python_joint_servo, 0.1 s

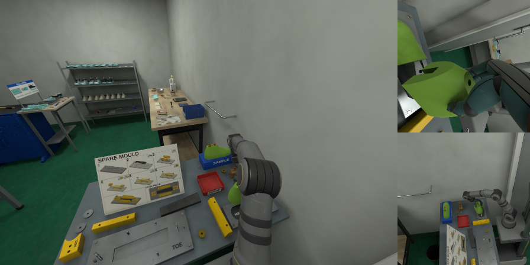R joints 33 29 9 85 -16 107 130, 347 -183 186, -12 35 -93, -94 -34 -1, 38, tips 13 13 104, 17 64 105, 3 63 105. Torso joints 576. Base. Camera 25 129 722, 81 -27 -51, -32 -95 0
arm.servo_j([0.577, 0.509, 0.154, 1.481, -0.285, 1.864, 2.265])
arm.gripper.move(0.038)
arm.move_thumb(0.013, 0.013, 0.104)
arm.move_index(0.017, 0.064, 0.105)
arm.move_middle(0.003, 0.063, 0.105)
torso.move(0.576)
base.move(0.000, 0.000, 0.000)

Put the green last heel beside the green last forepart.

arm.servo_j([0.628, 0.501, 0.105, 1.526, -0.191, 1.839, 2.365])
arm.gripper.move(0.023)
arm.move_thumb(0.014, 0.043, 0.095)
arm.move_index(0.017, 0.045, 0.100)
arm.move_middle(0.003, 0.051, 0.102)
